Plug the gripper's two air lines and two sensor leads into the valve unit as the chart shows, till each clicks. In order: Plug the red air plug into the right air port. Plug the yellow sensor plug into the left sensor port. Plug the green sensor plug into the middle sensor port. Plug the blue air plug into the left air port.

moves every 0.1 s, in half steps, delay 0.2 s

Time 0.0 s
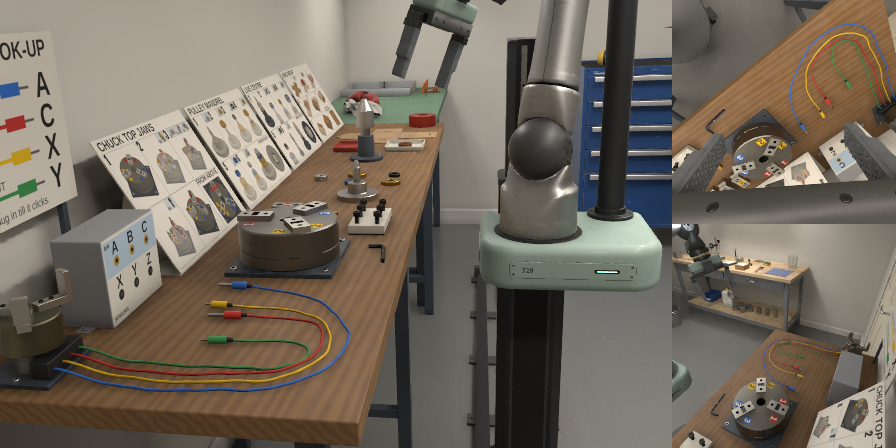C517 R532526531465594498437476426110e611474601

hold
R490508497499506502500
R474518493495516504500
R454532489489530508500
R435544486484544512460
R428550482481552515460
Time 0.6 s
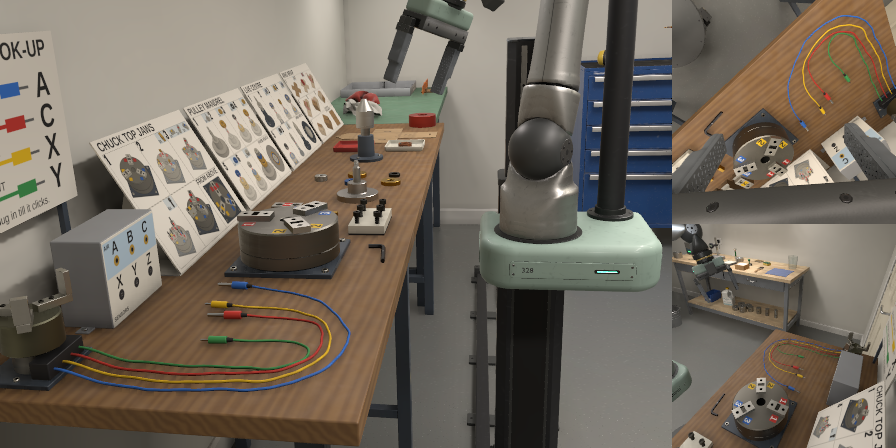C517 R526530530462593499429471436110e609473597

R428550482478556516460
R433546485475556516460
R438544485474556515481
R441544487469556515500
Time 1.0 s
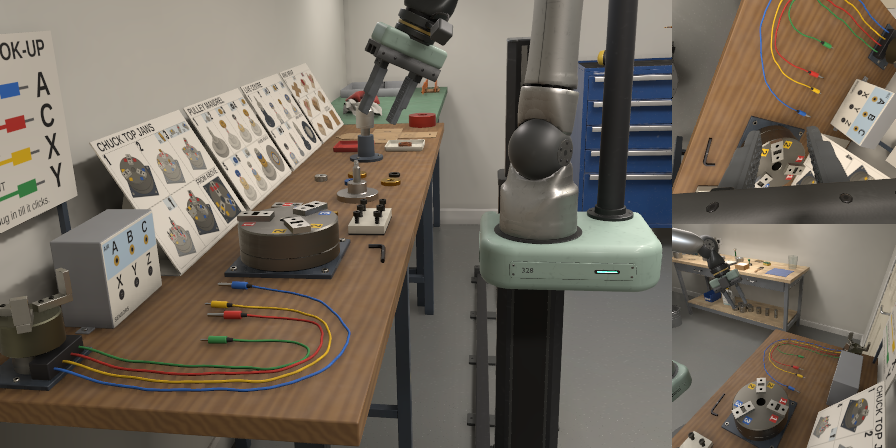C517 R510541526453588503415455475030e601471587

R441544487469556515500
R446544487467554514500
R448546486467554514500
R450546487466554513500
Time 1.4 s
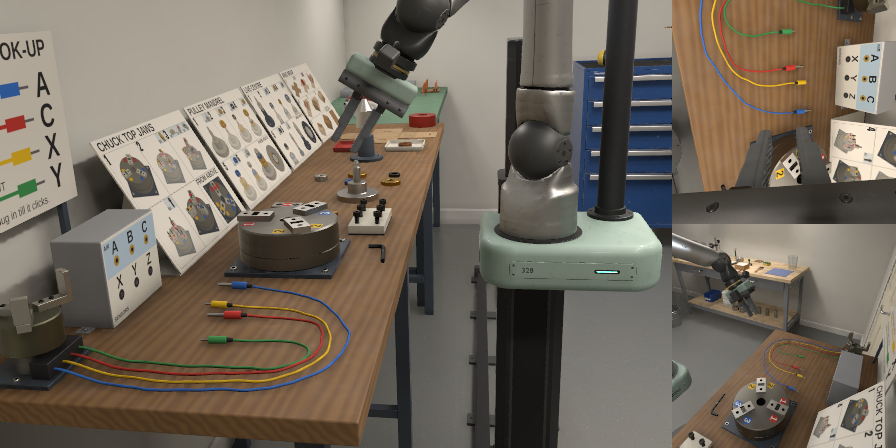C517 R498551523445583504419445523022e591471579

R450548487464552513500
R451550490462552512500
R454554489462552512500
R454558489463552510500
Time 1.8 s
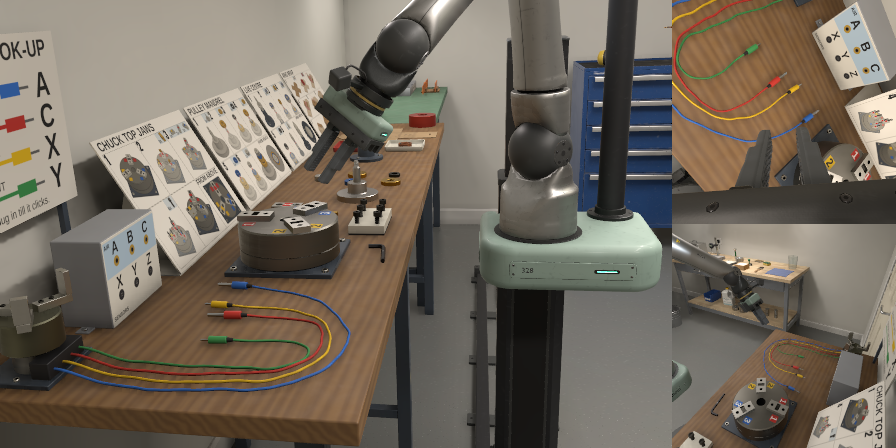C517 R487562520440580506443451566022e580472571

R455560487461550509500
R456564488459550510500
R456570490459550510500
R456576488462546507500
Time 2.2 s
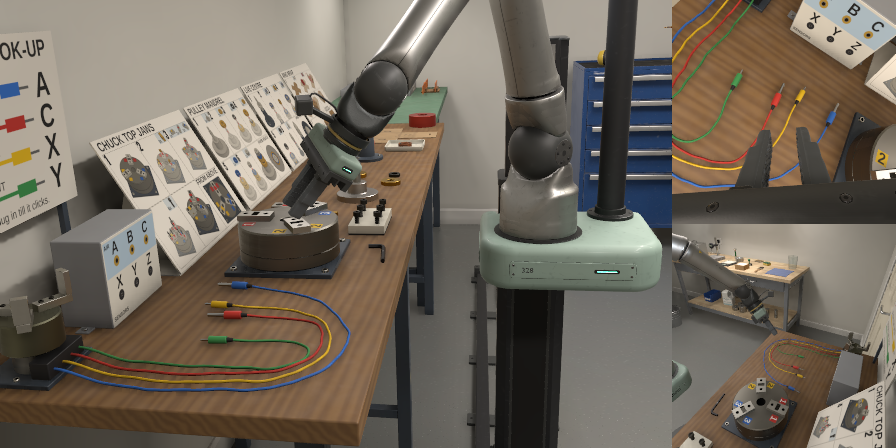C517 R476576517437577507477473594022e568476561

R461578488465542506500e445536450
R468568492473532504500
R476550494485516503500
R488528496495506502500
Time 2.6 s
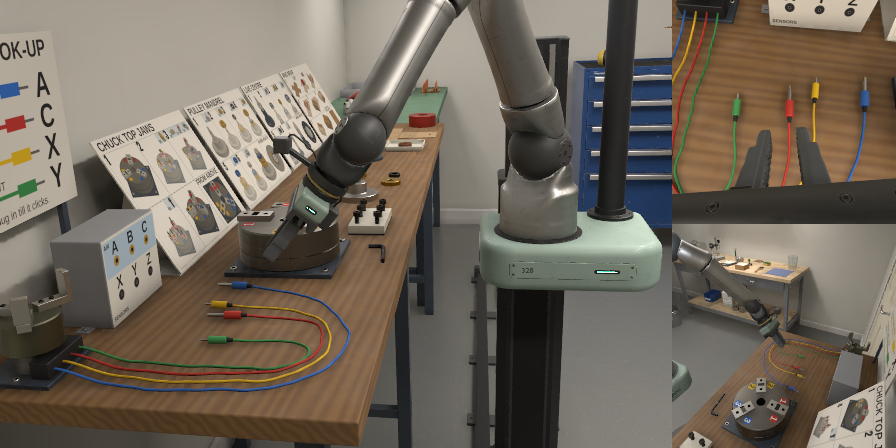C517 R468592515436577508509497600022e556484551

R496512498
hold
hold
R499502502
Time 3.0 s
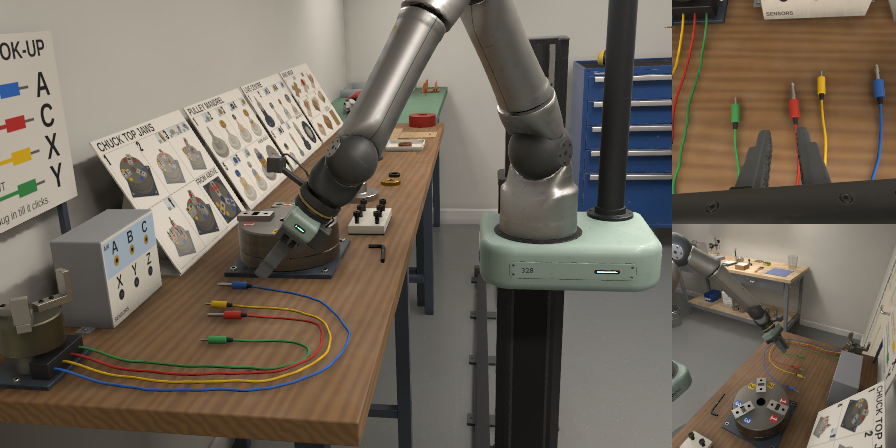C517 R466596515436576508511500599022e554486548

R487514507
R474530511
R457548518498502499500
R448560520
R454560519
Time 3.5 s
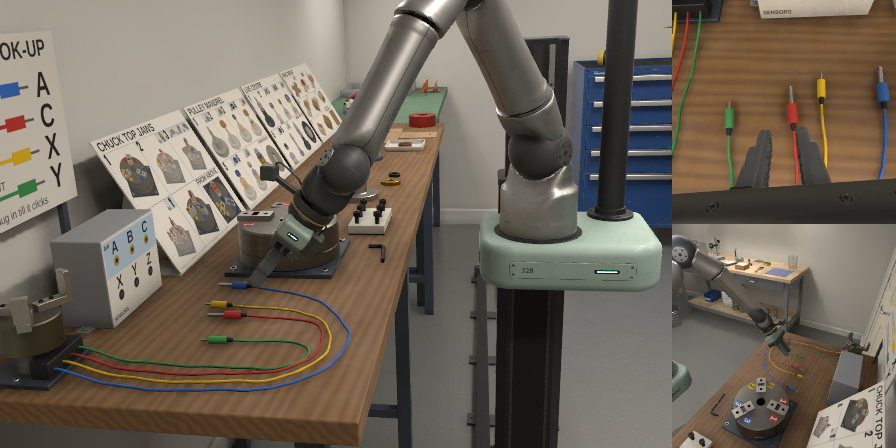C517 R460602517436577508512500599022e549490545

R466554513
R477540508
R489526503500502500500
R496512500
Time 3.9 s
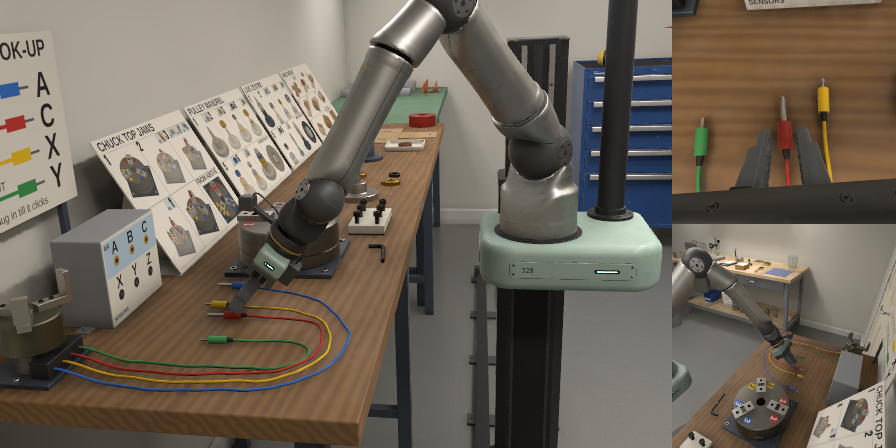C517 R452614520436577508512500599022e541498539

hold
hold
R502500501500500500478
R500500500
hold
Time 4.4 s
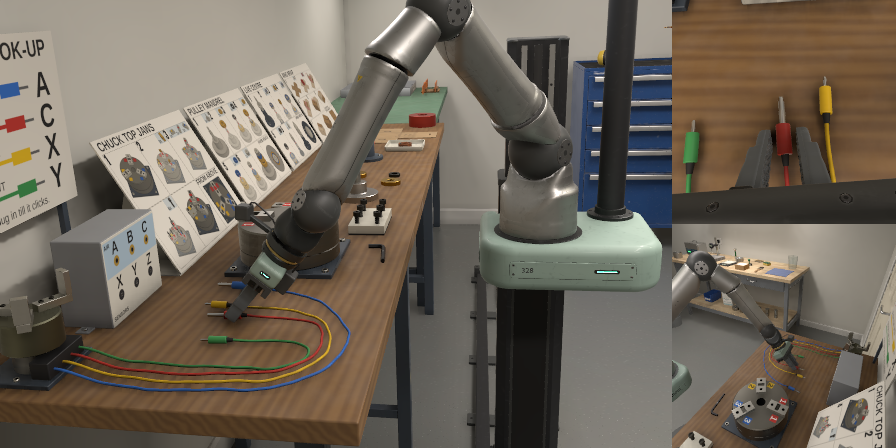C517 R452616520436577508513500599022e540500539

hold
hold
hold
R500480500
R498458504
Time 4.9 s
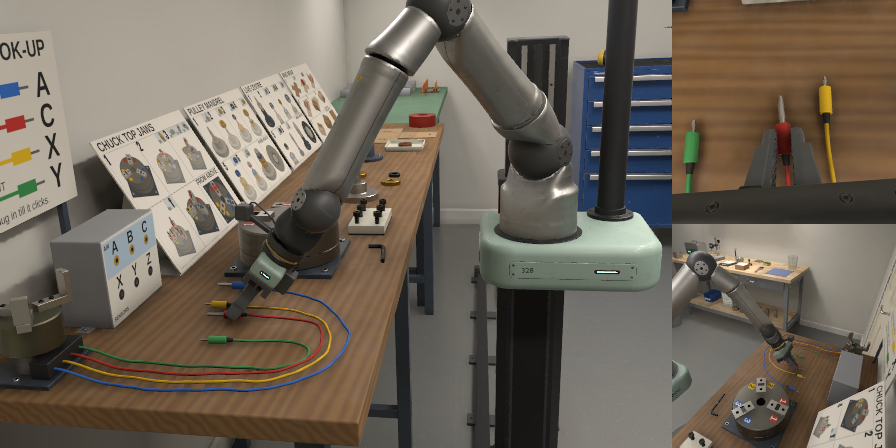C517 R452616520436577508513500599013e540500539

R487438520
R471430537500504500500e502466560
R457440556499506497500
R443454574499506497500
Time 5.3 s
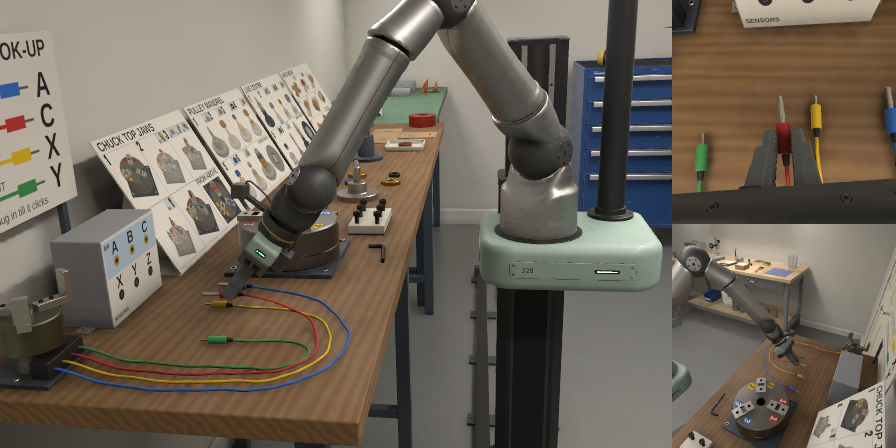C517 R449603524436577509514500599013e542493547

R436462582500506500500
R437466580500506500500
R437474568500506500500
R439480556500504500500
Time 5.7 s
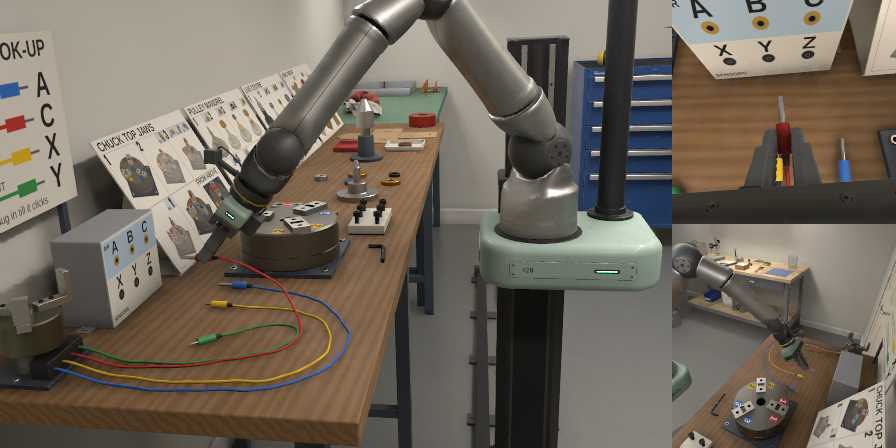C517 R435594541438577512519500598013e537492560

R450488535500502500500
R464494517
R481498506
hold
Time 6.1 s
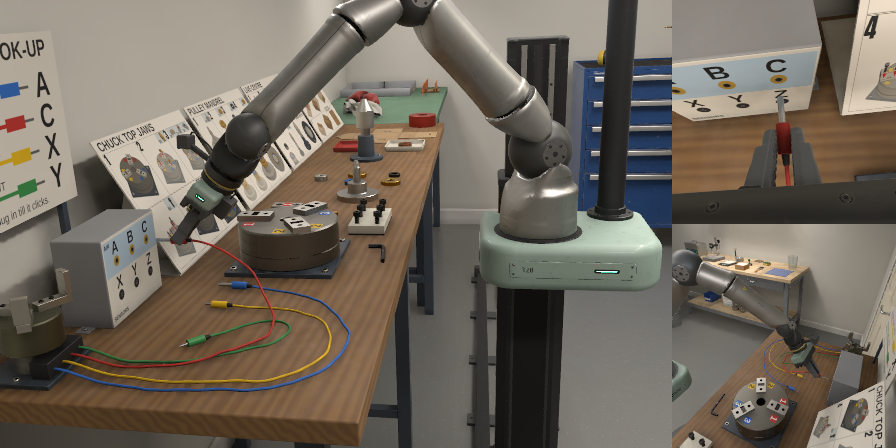C517 R424592550438578513521500598013e531495566

hold
hold
hold
R496500500
R489502499
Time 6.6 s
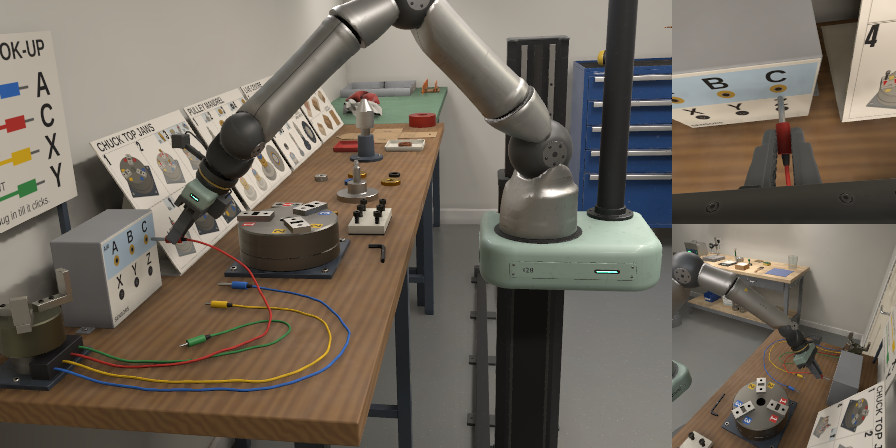C517 R424591550438577513521500598013e531495566

R488502501
R490500502
R489500503
R489500503
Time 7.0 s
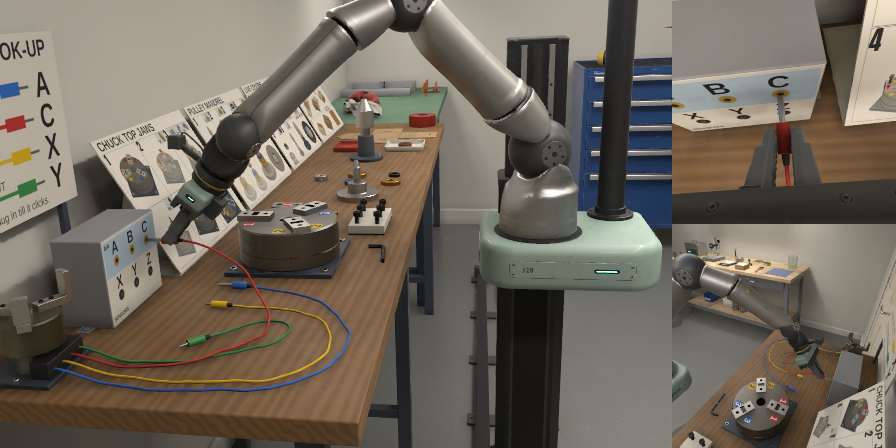C517 R421592550438578513521500598013e529497566

R487500502
R487500502
R490500502
R490500502
